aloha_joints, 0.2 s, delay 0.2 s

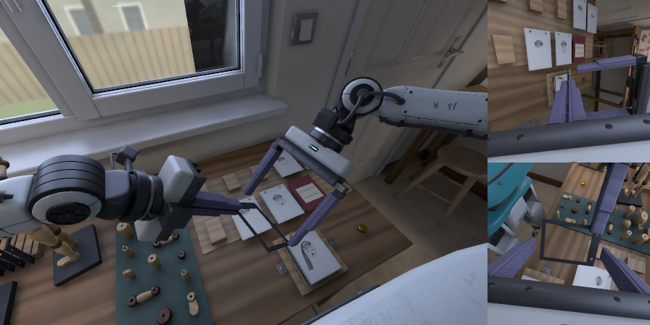R joints 88 76 -92 122 -54 66 -66, 330 -166 211, -15 65 -74, 97 23 0, 128. L joints 82 32 -88 121 79 -44 -80, 367 -100 217, 7 -74 -67, 15 -65 74, 2. Torso joints 379. Base. Camera 145 -32 571, 66 -27 -70, -38 -92 0
[1.426, 0.565, -1.534, 2.108, 1.380, -0.760, -1.393, 0.01, 1.538, 1.320, -1.604, 2.122, -0.948, 1.156, -1.157, 1.00, 0.379, 0.000, 0.000, 0.000]

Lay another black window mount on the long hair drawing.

[1.424, 0.563, -1.534, 2.107, 1.378, -0.759, -1.392, 0.00, 1.530, 1.313, -1.608, 2.128, -0.959, 1.141, -1.150, 1.00, 0.379, 0.000, 0.000, 0.000]
